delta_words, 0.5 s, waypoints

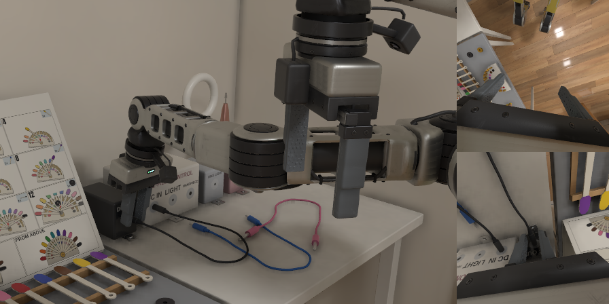R -151 507 1163, -15 98 12, -64 0 -77, 24. L 95 217 602, 0 100 0, 28 0 -96, 110. Base. Camera 555, 1 31 95, 100 -5 0

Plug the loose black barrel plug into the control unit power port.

R down 1 close 24
